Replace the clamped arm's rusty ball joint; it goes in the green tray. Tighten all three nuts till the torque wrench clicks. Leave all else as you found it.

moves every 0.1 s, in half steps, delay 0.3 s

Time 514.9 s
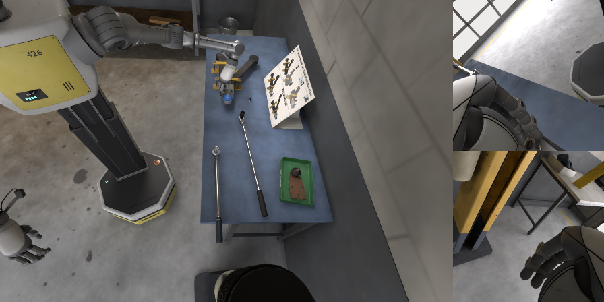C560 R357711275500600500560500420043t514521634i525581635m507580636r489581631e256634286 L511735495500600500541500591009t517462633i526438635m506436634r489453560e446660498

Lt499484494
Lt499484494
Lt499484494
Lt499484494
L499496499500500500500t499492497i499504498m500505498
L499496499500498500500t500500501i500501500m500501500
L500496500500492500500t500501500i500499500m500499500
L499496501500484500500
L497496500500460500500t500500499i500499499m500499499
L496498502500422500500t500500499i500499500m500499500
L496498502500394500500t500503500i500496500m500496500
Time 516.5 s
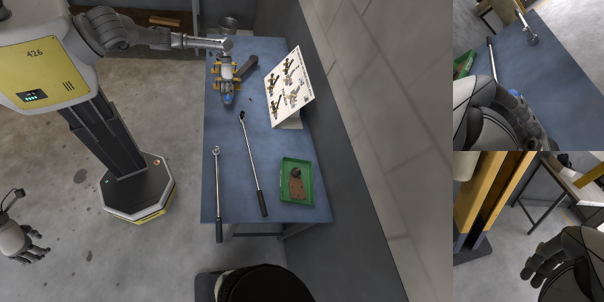C560 R356711275500600500560500420043t514521634i525581635m507580636r489581631e256634286 L511735495499600501462499592019t516467633i526433635m507431634r489453560e420669499

L498500496501382496500r500501506e440596389
L500498497503382497500
L500502497501382499500i500499500r500500503e508600346
L500502497503382500500
L500504497504380501500
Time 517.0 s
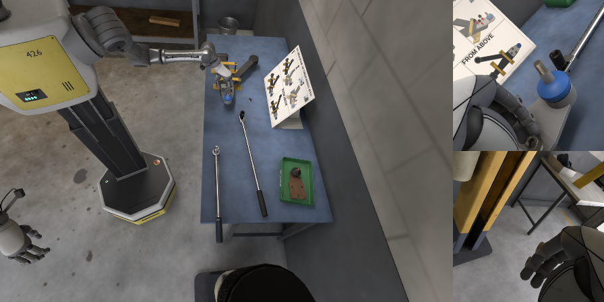C560 R356711275500600500560500420043t514521634i525581635m507580636r489581631e256634286 L511734495499600499401499513023t515469634i525430635m507430635r489456569e402689477

L500502497504380501500
L500502497503380503500
L500500497503382503500
L501500499503382506500r500500501
L501500499503382506500e630480438
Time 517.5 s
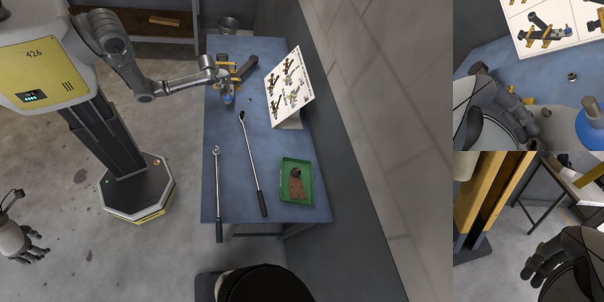C560 R356711275500600500560500420043t514521634i525581635m507580636r489581631e256634286 L511735495501600498439500421023t515469634i526429635m507430635r489457571e418705441

L503500500502380504500
L501500501502380504500
L501498499502406504500
L500496497502452504500
L499498499
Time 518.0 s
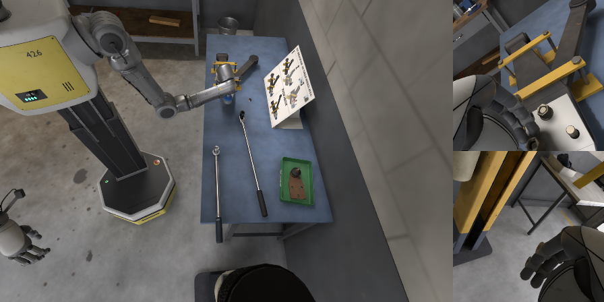C560 R356711275500600500560500420043t514521634i525581635m507580636r489581631e256634286 L511735495502600499538499407023t515469634i526429635m507430635r489457572e450700426

hold
hold
Lt501496500i500502500m500504500
L499498501500502500500t501495500i500504500m500505500
Lt501495500m500505500
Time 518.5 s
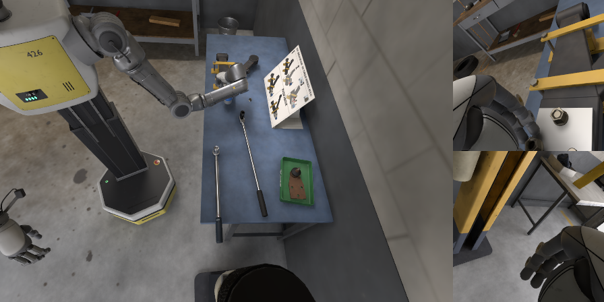C560 R356711275500600500560500420043t514521634i525581635m507580636r489581631e256634286 L511735495500600500565500424023t515469634i526429635m507430635r489457572e457696425

L499500501500504500500t501496500i500504500m500505500
L499500501500512500500t500501500i500504500
L497498500500526500500t500501500m500501500
L496498502499560499500t501494498i500501499m500503498r500500499
L496500502499594499500t502482494i499505498m500507496r500500497e394540519
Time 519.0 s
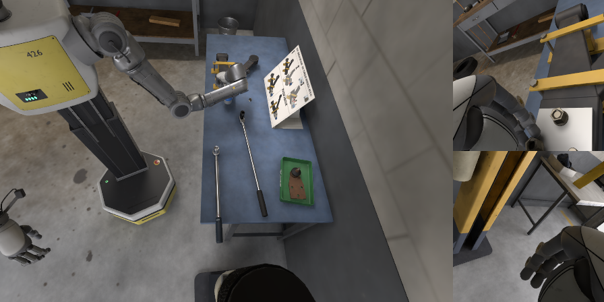C560 R357711275500600500560500420043t514521634i525581635m507580636r489581631e256634286 L511735495500600500563500422014t516465635i526434635m507436636r489457572e456697425

L496500502500614500500t503474490i498509496m500512494
L494498503500618500500t502475491i498510497r500500497
L497498503500618497500t502477491i498511496r500500497
L497498503498618496500t502478492m499509496r500500497e378502586
L499498504497620497500t501479492i498511496m499508496r500500497
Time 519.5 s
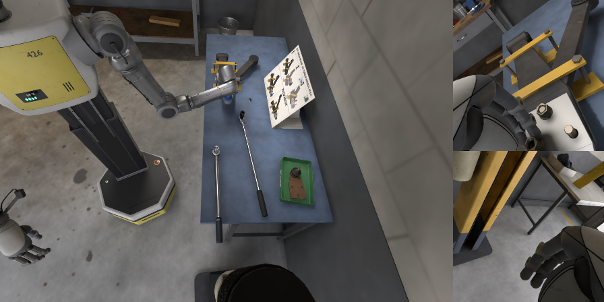C560 R356711275500600500560500420043t514521634i525581635m507580636r489581631e256634286 L511735494499600500498500400009t517462633i525435635m507439634r489457569e432705432

L499498504499620499500t501481493i498510497m499508497r500499497
L499498504499618499500t501482494m499507497r500499497
L499498501497618497500t501483494i499509497m499506497r500499497
L499498501496618499500t501484495r500499497e464410655
L500498503496618499500t500485495i499509497m500505498
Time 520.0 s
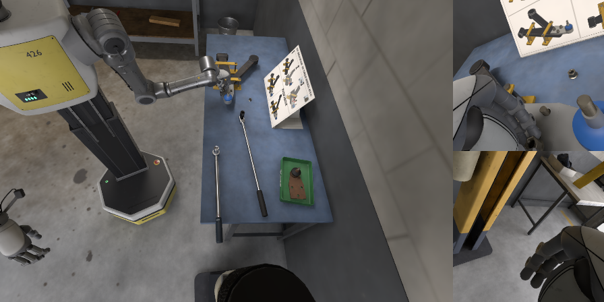C560 R356711275500600500560500420043t514521634i525581635m507580636r489581631e256634286 L511735495499600501413500451008t517461634i525435635m507439634r489456564e406700459

L500498503496618499500t500486495r500499498e531394633
L499498501494618500500t500486495i499508497r500499499e563404606
L499498501496618502500t500487496m500505498
L500498500497620500500t499487496r500499500
L500498500497618500500t499487496e621446526
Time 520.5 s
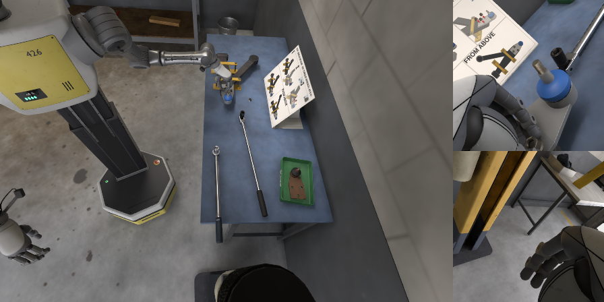C560 R356711275500600500560500420043t514521634i525581635m507580636r489581631e256634286 L511735495500600502414499550009t517461634i525435635m506438635r489454560e408676494

L500498500499618501500t499487495
L499498499500618503500t499486495
L499496499500610503500t499486495m501504498
L497496500500572503500t499485495
Lt499484495i498509497m500504498
